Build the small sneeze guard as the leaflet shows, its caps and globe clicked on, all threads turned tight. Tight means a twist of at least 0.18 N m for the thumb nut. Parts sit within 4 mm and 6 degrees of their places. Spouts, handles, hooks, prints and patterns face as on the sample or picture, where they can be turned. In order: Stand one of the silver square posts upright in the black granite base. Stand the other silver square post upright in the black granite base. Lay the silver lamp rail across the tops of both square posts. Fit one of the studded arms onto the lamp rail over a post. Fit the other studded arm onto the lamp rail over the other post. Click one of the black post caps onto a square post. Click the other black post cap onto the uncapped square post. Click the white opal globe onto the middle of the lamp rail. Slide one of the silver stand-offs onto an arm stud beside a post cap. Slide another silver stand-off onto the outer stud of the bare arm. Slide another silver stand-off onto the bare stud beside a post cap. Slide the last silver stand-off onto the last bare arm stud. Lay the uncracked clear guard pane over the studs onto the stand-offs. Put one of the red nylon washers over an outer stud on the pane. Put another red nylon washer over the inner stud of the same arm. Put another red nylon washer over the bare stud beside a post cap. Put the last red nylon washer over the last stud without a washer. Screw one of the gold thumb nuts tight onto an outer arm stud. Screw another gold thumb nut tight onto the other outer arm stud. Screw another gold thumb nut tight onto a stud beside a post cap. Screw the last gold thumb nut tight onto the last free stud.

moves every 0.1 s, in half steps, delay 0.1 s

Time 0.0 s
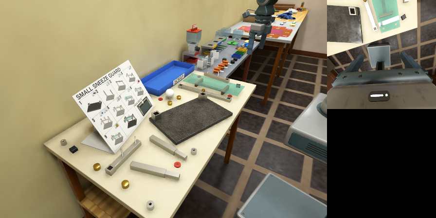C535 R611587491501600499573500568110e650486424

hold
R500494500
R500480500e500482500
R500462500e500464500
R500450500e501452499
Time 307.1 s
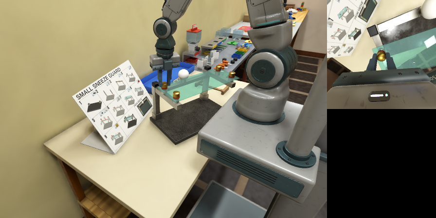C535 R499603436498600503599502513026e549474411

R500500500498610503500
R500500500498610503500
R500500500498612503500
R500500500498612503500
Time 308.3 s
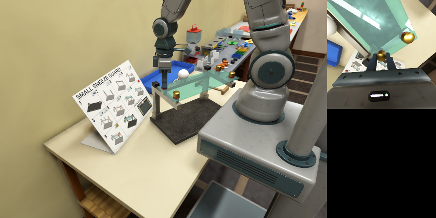C535 R499603436498600504500504400026e544474403

hold
hold
R500500500500500500510
R500500500500500500509
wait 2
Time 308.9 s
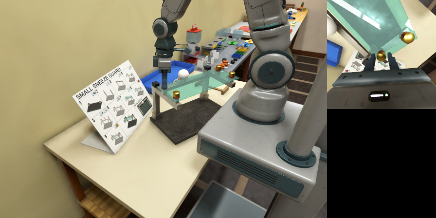C535 R499603436498600504500504400035e544474403

R500500500500492500500
R500500500501456498500
R500498500502416497500
R500498500503392495500
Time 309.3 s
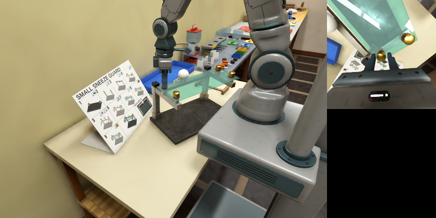C535 R499603436498600504520504402035e545474404

R500500500503388495500
R500500500503388495500
R502500501502388494500
R502500501502388494500
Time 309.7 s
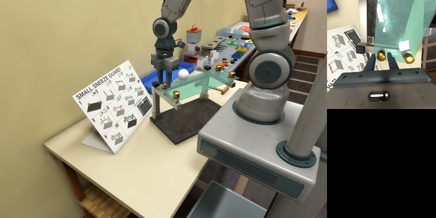C535 R499603436498600504584504446035e547474408

R500500500503388495500
R500500500503388495500
R500500500503390495500
R500500500502390494500
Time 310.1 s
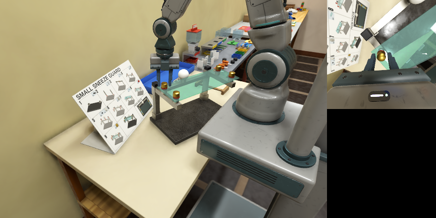C535 R499603436498600504599501513035e548474410

R500500500502388494500e513504526
R500500500503388495500
R502500501502388497500
R500500500502388494500
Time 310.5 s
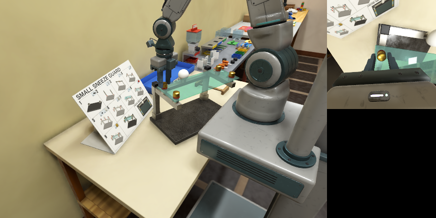C535 R499603436498600504552497585035e552474416

R500500500502388494500
R500500500503390495500
R502500501502390497500
R500500500503388495500e516508533
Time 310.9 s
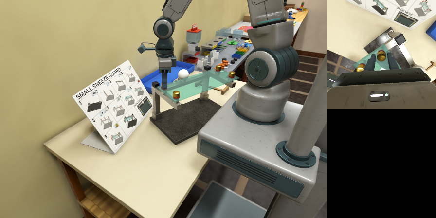C535 R499603436498600504476495597035e554475420

R500500500502388494500
R500502500502388494500
R500500500503388495500
R500500500503388495500
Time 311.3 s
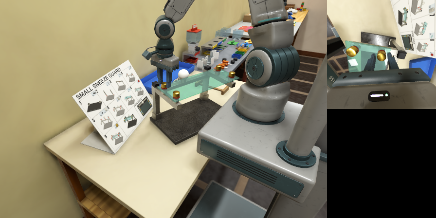C535 R499603436498600504414497550035e557477427

R502500501501390496500
R502502501501390496500
R500500500502396497500
R501500498502432497500
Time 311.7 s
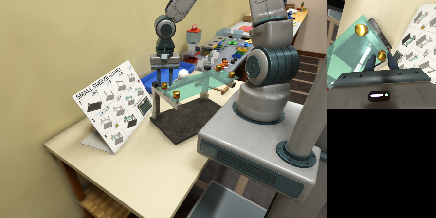C535 R499603436498600504403499474035e561481435

hold
R500500500500496500500
R500500500500500500466
hold
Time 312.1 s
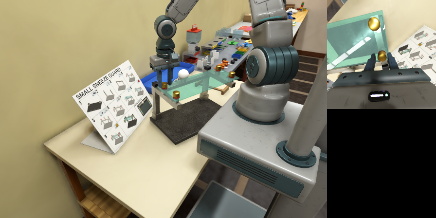C535 R499603436498600504411500455035e562481436

hold
R502500501
R502500501500508500500
R502500501499544502500
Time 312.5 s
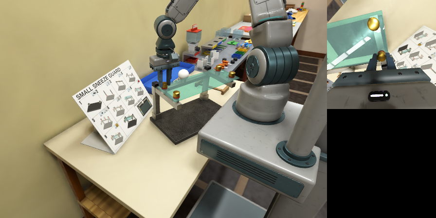C535 R499603436498600504411500455025e562481436

R502500501498586503500
R502500501498608503500
R502500501498612506500
R502500501498614506500e484488467
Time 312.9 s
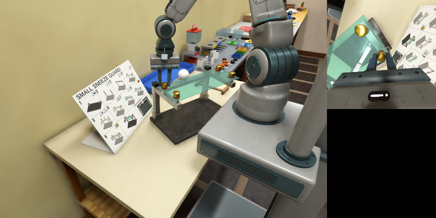C535 R499603436498600504401498512025e558478429

R502500501498614506500
R502498501498614506500
R502498501498612506500
R502498501498612506500
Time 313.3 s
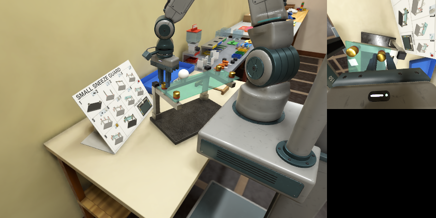C535 R499603436498600503440496580025e555476423

R502498501498612506500
R502498501499612504500
R502498501499612504500
R502498501499614504500
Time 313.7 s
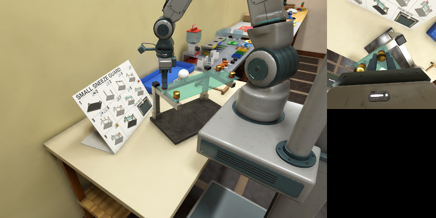C535 R499603436498600503514497599025e552475417

R502498501499614504500
R500498500499612504500
R501498498499612504500
R501498498499612504500
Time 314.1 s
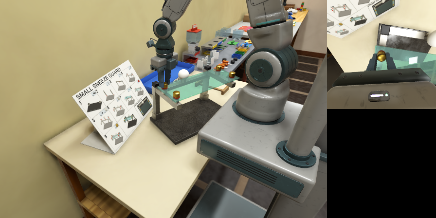C535 R499603436498600503581500559025e549474413

R501498498499612504500
R500498500498610503500
R500498500498610503500
R501498498498612503500e493500485
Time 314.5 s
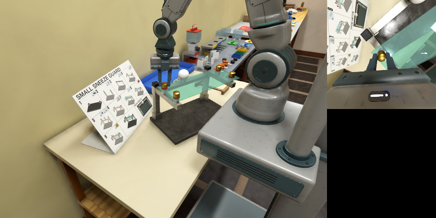C535 R499603436498600503599503483025e547474408

R500498497498612503500
R500498497498612503500
R500498497498612503500
R500498497498612503500
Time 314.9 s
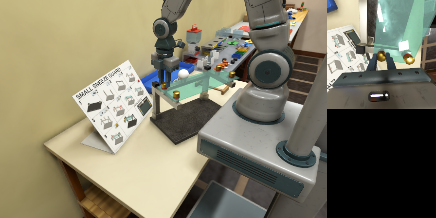C535 R499603436498600504565504424025e546474406

R498498499498604503500
R498498499498566503500
R498498499499526502500
hold
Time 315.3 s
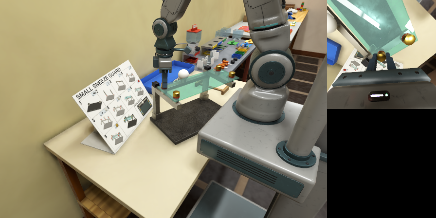C535 R499603436498600504503504400025e544474403

hold
R498498499500500500510
R498498499500500500509
hold
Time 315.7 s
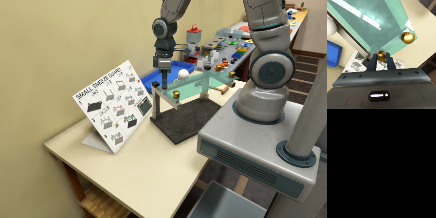C535 R499603436498600504500504400027e544474403

hold
R502500501500492500500
R502500501501456498500
R500500500502414497500
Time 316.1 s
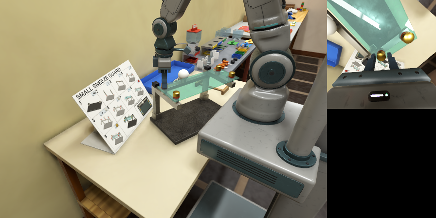C535 R499603436498600504502504400034e544474403

R500500500503392495500
R500500500503388495500
R502500501502388497500
R502500501502388497500
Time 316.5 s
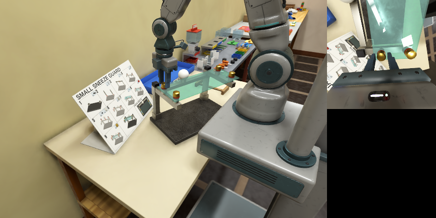C535 R499603436498600504572504431034e546474406

R502500501503388495500
R500500500503388495500e513502524
R500500500502388494500
R502500501502388494500
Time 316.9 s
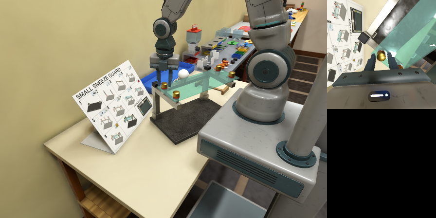C535 R499603436498600504600502493034e548474409

R500500500503388495500
R500500497503388495500
R500500500503388495500
R502500501502390494500
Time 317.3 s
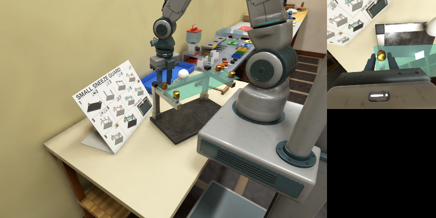C535 R499603436498600504567498574034e551474414

R502500501502390494500
R500500500503388495500e517506529
R500500500502388497500
R500500500501388496500
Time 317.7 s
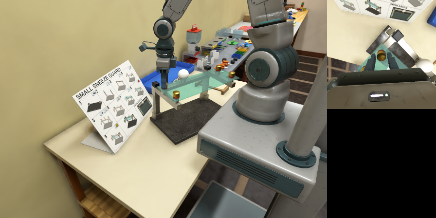C535 R499603436498600504495496600034e554475420

R500500500502388494500
R500500500503388495500
R500500500503388495500
R502500501503388495500
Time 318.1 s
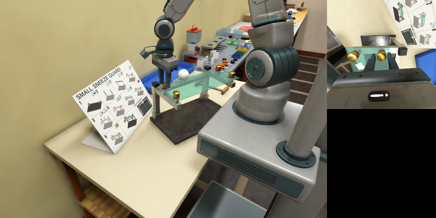C535 R499603436498600504425496566034e557477425

R500502500502388494500
R500502500502388494500e521516544
R500500500502388497500
R502500501502396497500
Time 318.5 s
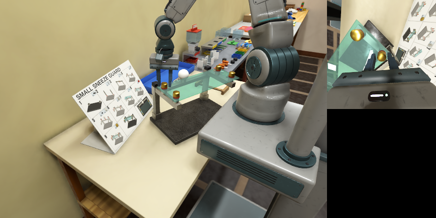C535 R499603436498600504400499492034e560480433

R502500501502434497500
R498500499501474498500
hold
R500500500500500500466
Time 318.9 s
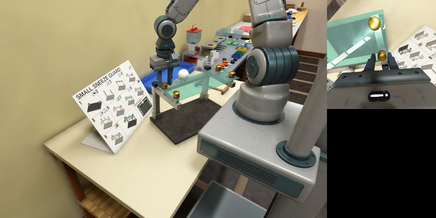C535 R499603436498600504411500453034e562482436

R502500501
hold
hold
R502500501500508500500
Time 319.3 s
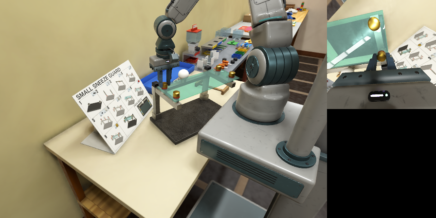C535 R499603436498600504412500453026e562482436

R502500501499544502500
R502500501498586503500
R502500501497608505500
R502500501497614505500
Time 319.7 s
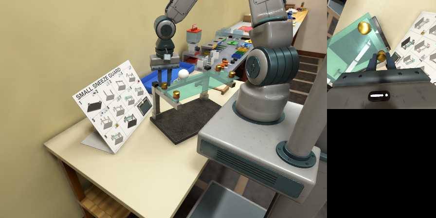C535 R499603436498600504400498500026e559479431

R502500501498614506500
R502500501498614506500
R502500501498612506500
R502500501498612506500
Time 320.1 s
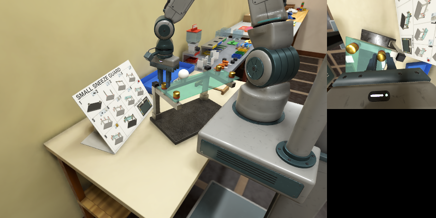C535 R499603436499600504430497572026e555477424

R502498501498614506500
R502498501498614506500
R502498501500614507500
R502498501500612507500
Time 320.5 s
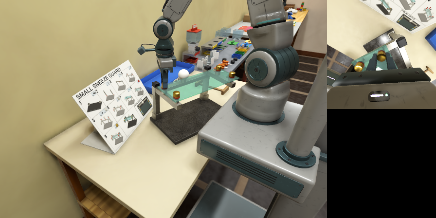C535 R499603436499600503493497600026e553476420

R502498501499612504500
R502498501499614504500
R500498500499614504500e492496480
R500498500499612504500
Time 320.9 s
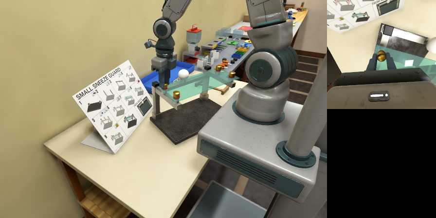C535 R499603436498600503574500568026e550475414

R500498500499612504500
R500498500499614504500
R501498498498614503500
R501498498498616503500
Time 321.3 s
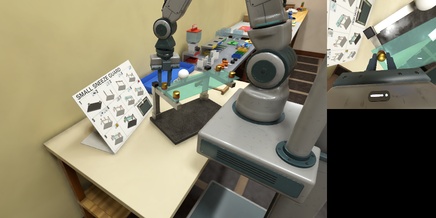C535 R499603436498600504600502498026e548474410

R500500500497620505500
R500500500497620505500
R500500500497620505500
R503500500497622505500
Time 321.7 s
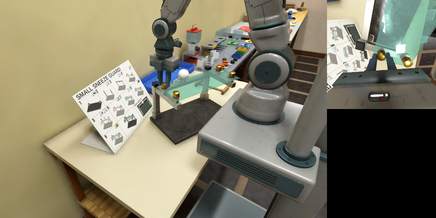C535 R499603436498600504576504435026e546474407

R504500501497620505500
R504500501498612503500
R504500498499576502500
R504500498
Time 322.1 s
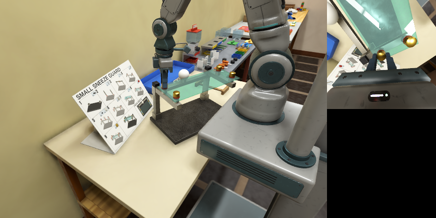C535 R498603436498600504507504400026e543474402

hold
hold
R504500498500506500516
hold
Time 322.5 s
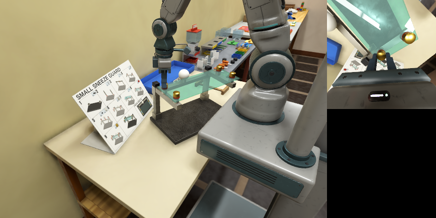C535 R498603436498600504505504400026e543474402

R503498500
hold
hold
hold
R500476500498500499529
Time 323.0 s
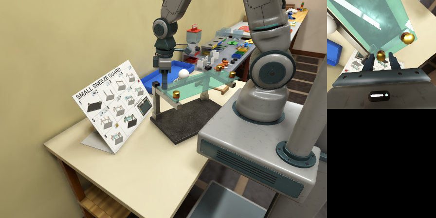C535 R499603436498600504502504400042e544474402

R500448500
R500420500
R501410498
R500418500
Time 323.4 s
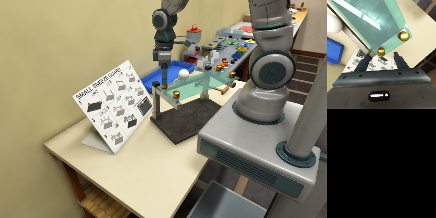C535 R499591436498600504502504400071e554470398

R500438500
R500466500500500500500
R500488500
hold
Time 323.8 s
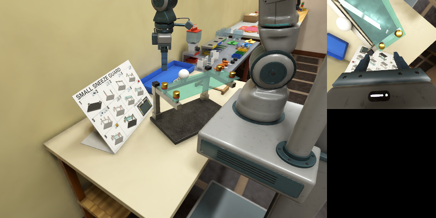C535 R499580436498600504502504400071e560469396

hold
hold
hold
hold
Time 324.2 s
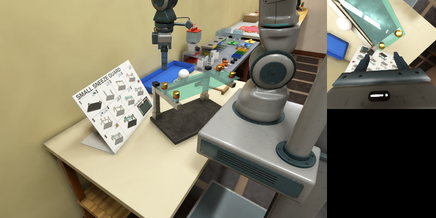C535 R499581436498600504502504400071e560469396

hold
hold
hold
hold
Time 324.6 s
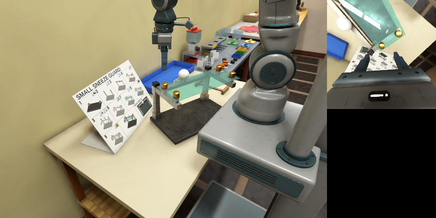C535 R499581436498600504502504400071e560469396

done
